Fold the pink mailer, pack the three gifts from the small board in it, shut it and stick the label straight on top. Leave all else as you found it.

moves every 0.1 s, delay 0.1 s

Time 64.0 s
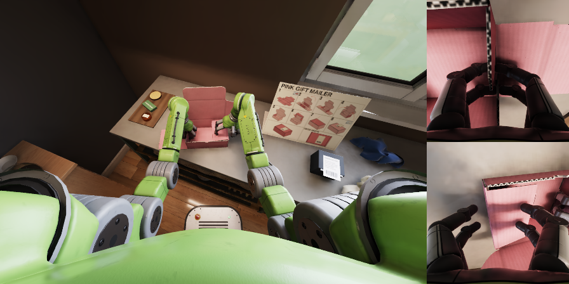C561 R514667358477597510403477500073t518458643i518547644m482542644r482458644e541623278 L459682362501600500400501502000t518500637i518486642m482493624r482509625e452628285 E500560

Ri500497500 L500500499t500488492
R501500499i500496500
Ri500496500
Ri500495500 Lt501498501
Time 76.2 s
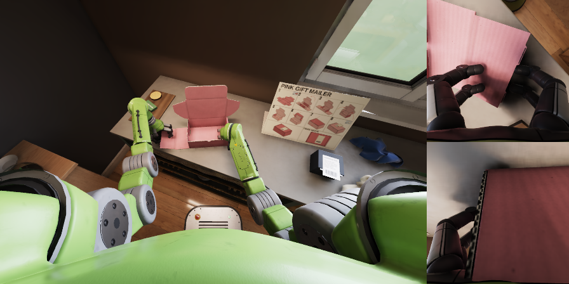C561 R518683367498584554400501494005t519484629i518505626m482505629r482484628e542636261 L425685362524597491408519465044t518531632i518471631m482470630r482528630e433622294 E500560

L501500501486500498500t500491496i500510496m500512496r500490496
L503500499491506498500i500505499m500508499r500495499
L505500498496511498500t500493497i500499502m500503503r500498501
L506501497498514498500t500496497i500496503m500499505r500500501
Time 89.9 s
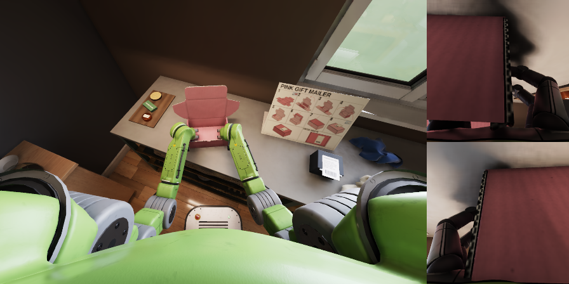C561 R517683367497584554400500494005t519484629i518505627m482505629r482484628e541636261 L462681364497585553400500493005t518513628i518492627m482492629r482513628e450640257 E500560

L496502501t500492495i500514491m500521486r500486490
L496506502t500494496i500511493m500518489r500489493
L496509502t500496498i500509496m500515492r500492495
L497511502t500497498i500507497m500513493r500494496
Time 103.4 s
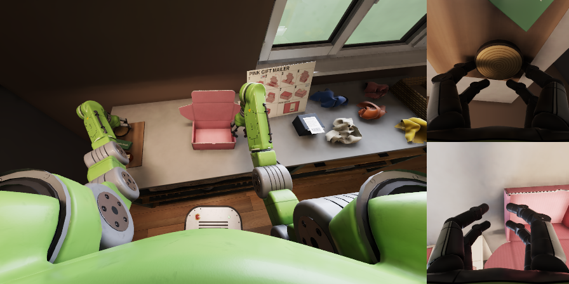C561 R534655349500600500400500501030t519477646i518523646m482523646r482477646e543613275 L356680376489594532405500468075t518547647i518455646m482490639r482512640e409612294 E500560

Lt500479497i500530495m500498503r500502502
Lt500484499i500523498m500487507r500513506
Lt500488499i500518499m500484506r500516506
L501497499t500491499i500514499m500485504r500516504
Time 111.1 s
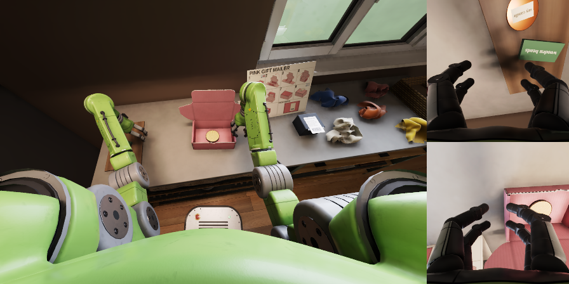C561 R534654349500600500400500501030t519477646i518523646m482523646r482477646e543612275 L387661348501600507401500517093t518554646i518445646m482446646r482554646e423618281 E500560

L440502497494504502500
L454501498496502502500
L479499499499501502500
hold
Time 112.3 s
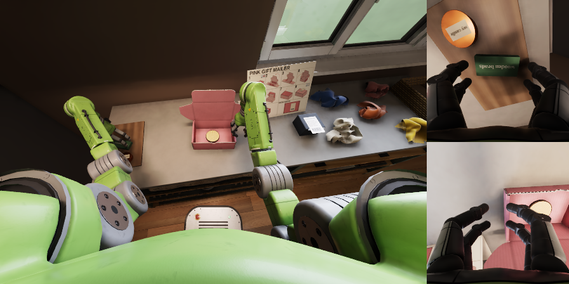C561 R534654349500600500400500501030t519477646i518523646m482523646r482477646e543612275 L365673347500600500403500522110t518563647i518437647m482437647r482563647e413616287 E500560

L502514499
L501511499r500501500
L501509499
L501506499
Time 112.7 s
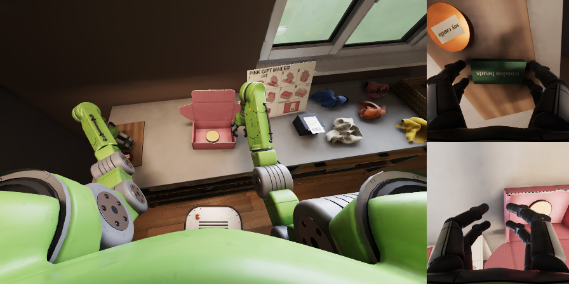C561 R534654349500600500400500501030t519477646i518523646m482523646r482477646e543612275 L366679347500600499403500523114t518565646i518435647m482436647r482564647e413618287 E500560

L501504499
hold
L501499499
hold
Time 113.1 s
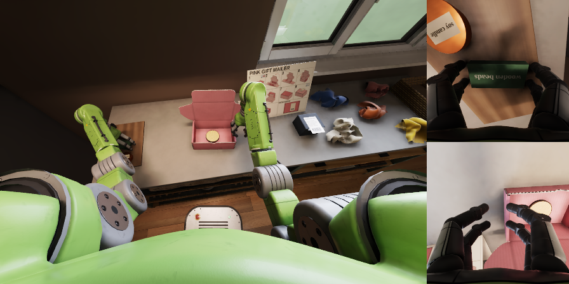C561 R534654349500600500400500501030t519477646i518523646m482523646r482477646e543612275 L366681347500600500403500523114t518565646i518435647m482435647r482565647e414618287 E500560

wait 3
Lt500494500i500506500m500506500r500494500
Lt500488500i500511500m500511500r500489500
Lt500488500i500511500m500512500r500488500
Lt500495501i500510501m500510501r500491501
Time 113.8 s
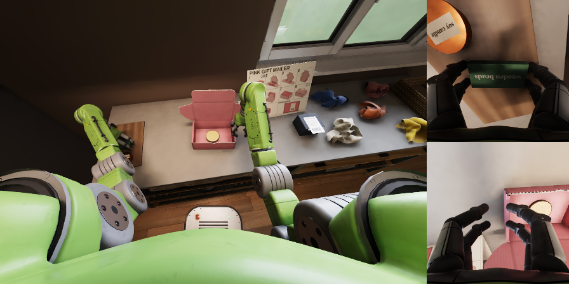C561 R534654349500600500400500501030t519477646i518523646m482523646r482477646e543612275 L366681347500600500403500523097t518556646i518443646m482443646r482557646e414618287 E500560

Lt500486501i500525501m500524501r500476501
Lt500474500i500542497m500541497r500459497
Lt500470498i500545495m500544495r500455495
hold
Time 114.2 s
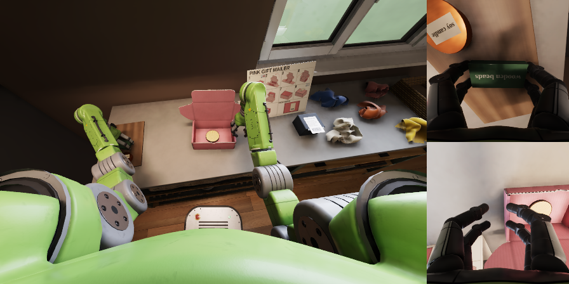C561 R533654349500600500400500501030t519477646i518523646m482523646r482477646e543612275 L366681347500600500403500523091t518554647i518446647m482447647r482554647e413618287 E500560

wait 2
Lt500473498i500542495m500540495r500458495
L501496499t500476499i500538496m500537497r500462497
L501489499t500478499i500535497m500534497r500465497
L503479500t500480500i500533498m500532498r500467498
L507471500500499500500t500481500i500532499m500530499r500468499
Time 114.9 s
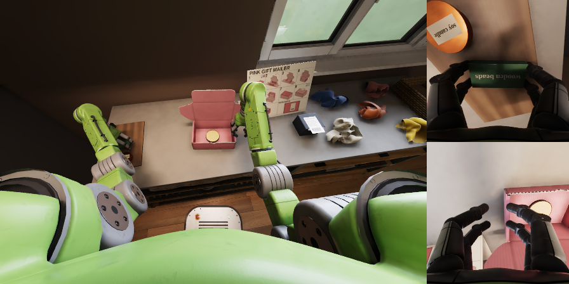C561 R534654349500600500400500501030t519477646i518523646m482523646r482477646e543612275 L366678347499600500403500523092t518554647i518446647m482447647r482554647e414617286 E500560

L519466501500498500500i500531499r500469499
L536464503500498500500m500529499
L548470503500497499500t500479500i500534498m500533498r500466498
L552481504499496499500t500477499i500536497m500535497r500464497
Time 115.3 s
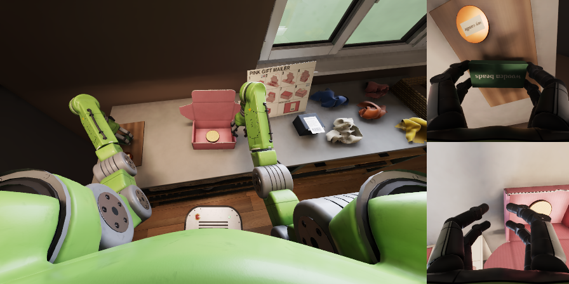C561 R534654349500600500400500501030t519477646i518523646m482523646r482477646e543612275 L374666348499600500402499521092t518554647i518446647m482446647r482554647e419616285 E500560

L554490504499496499500
L556493504499496499500t500476499i500537496m500536497r500463497
L559494504499496499500
L561494505500496499500m500535497
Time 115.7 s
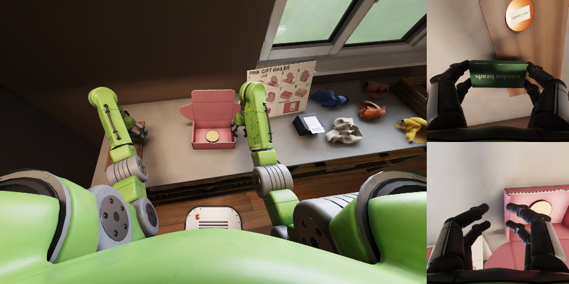C561 R533654349500600500400500501030t519477646i518523646m482523646r482477646e543612275 L399659350499600500401499514092t518554647i518446647m482447647r482554647e432615281 E500560

L563495505500496499500t500477499i500536497
L563496505499496499500e522498497
L563497505499496499500e521499500
L564497505500496499500
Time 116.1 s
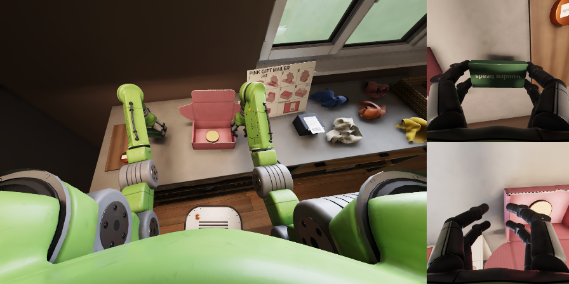C561 R533654349500600500400500501030t519477646i518523646m482523646r482477646e543612276 L426657353498600500400499508092t518554647i518446647m482447647r482554647e442615280 E500560

L564498505500496499500
L562499506500496499500
L562499506500497499500
L563499507500498499500
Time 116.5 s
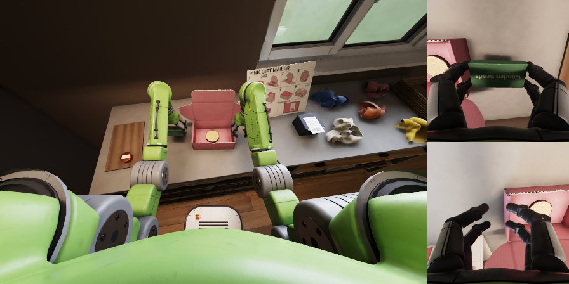C561 R533654349500600500400500501030t519477646i518523646m482523646r482477646e543613275 L453657356498600500400498502092t518554647i518446647m482447647r482554647e451612281 E500560

L565501508500498499500
L566502509
L561504508500499499500
Re500499501 L551506506e522499514
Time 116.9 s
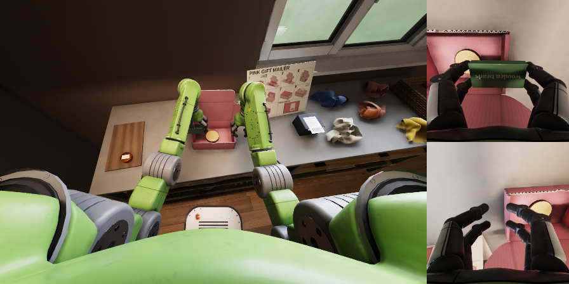C561 R533654349500600500400500501030t519477646i518523646m482523646r482477646e543613275 L477658359499600499400499500092t518554647i518446647m482447647r482554647e459609286 E500560

L537519504501499499500
L523538503
L512544501
L504535500
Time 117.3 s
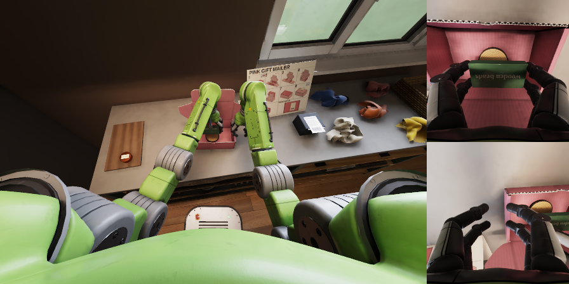C561 R533653349500600500400500501030t519477646i518523646m482523646r482477646e542611275 L495669361499600499400499498092t518554647i518446647m482447647r482554647e467612290 E500560

L499522499
L498514499
L499508499
hold
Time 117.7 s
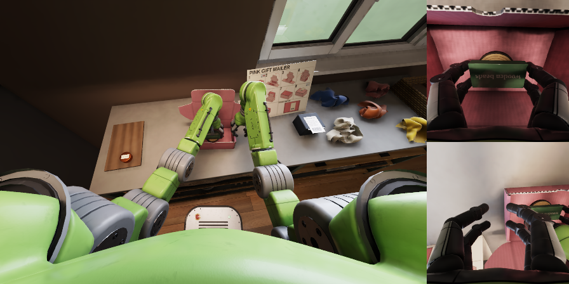C561 R533653349500600500400500501030t519477646i518523646m482523646r482477646e543611275 L496678361499600499400499498092t518554647i518446647m482447647r482554647e467615290 E500560

L499500499
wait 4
L499500498
hold
hold
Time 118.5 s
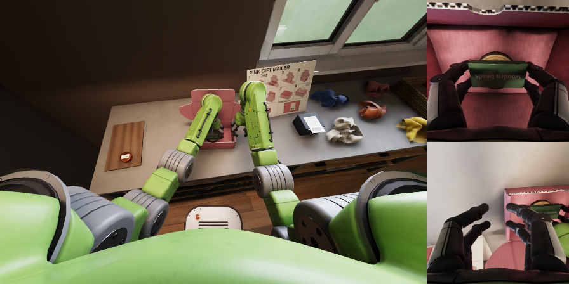C561 R533653349500600500400500501030t519477646i518523646m482523646r482477646e542611275 L495678361500600500400500498092t518554647i518446647m482447647r482554647e467615290 E500560

L499500499
hold
Lt500484500i500527499m500526499r500473499
Lt500494501i500509501m500509501r500491501
Lt500501500i500499500m500499500r500501500
Lt500501500i500499500m500499500r500501500
Lt500501500i500499500m500499500r500501500
Lt500501500i500499500m500499500r500501500
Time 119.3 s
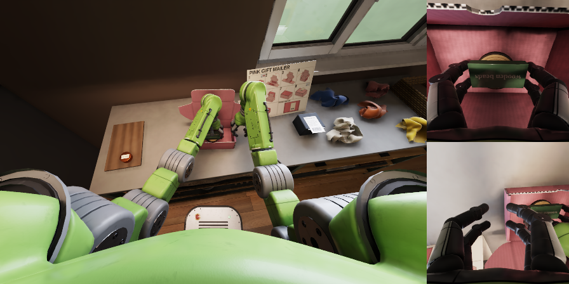C561 R533653349500600500400500501030t519477646i518523646m482523646r482477646e542611275 L495679361499600500400499498098t518557647i518443647m482443647r482557647e467615290 E500560

Lt500506499i500495500m500495500r500505500
Lt500507500i500493500m500493500r500508500
Lt500505500r500506500
Lt500501500i500498499m500498499r500501499
hold
